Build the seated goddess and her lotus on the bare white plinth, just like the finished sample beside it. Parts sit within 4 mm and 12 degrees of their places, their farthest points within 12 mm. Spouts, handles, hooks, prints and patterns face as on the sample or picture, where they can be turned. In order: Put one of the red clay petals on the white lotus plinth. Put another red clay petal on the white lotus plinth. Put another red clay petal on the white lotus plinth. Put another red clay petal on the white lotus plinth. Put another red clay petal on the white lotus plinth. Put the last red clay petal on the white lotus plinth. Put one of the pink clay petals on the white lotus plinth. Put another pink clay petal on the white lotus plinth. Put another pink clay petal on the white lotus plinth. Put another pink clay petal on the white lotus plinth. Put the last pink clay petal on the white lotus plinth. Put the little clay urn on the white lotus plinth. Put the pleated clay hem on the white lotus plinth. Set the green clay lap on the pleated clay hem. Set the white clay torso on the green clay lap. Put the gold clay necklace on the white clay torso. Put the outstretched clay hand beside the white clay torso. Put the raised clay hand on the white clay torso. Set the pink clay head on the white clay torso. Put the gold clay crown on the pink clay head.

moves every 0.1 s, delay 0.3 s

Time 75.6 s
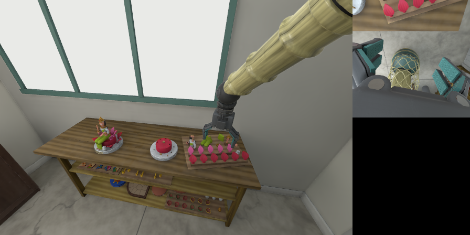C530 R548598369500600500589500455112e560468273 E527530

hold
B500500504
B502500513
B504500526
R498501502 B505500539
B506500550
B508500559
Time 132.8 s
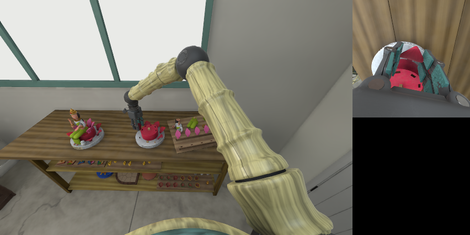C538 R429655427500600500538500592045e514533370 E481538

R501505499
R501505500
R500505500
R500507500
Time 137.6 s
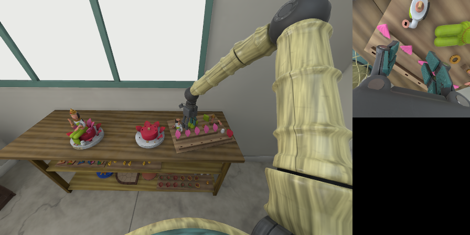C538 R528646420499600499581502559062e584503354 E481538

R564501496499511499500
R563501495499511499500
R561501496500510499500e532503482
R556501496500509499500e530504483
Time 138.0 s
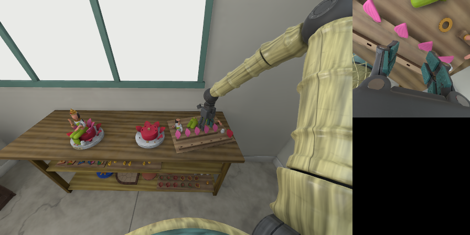C538 R556646418499600498589501545062e601503346 E481538

R549501497500508499500e524504486
R539502498500506498500e516503491
R528503498499504498500
R518504498499503499500
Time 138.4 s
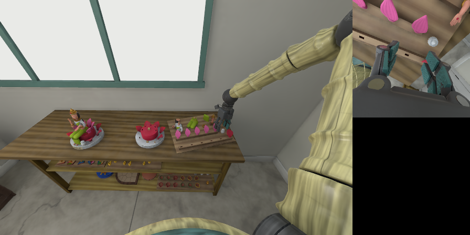C538 R579647417499600498594502533062e612504340 E481538

R511504499500502499500
R506502500
hold
hold
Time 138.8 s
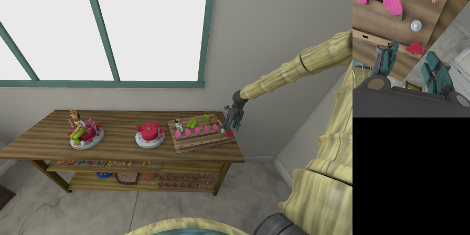C538 R593648416500600497597501526062e619506337 E481538

hold
hold
hold
hold
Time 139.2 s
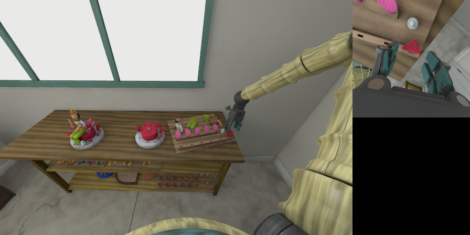C538 R595649416501600498597500525062e619506337 E481538

R499499499
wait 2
R499501500
R499508500500501500500
R499515500
R500519500500501500500
R500520500
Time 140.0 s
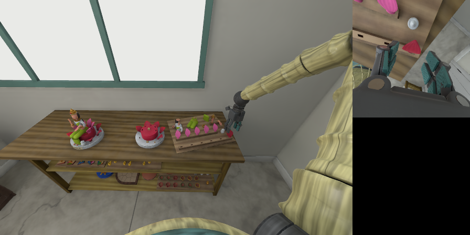C538 R594650416501600498597500525062e618506337 E481538

R499516499
R499511500
R499505500
hold
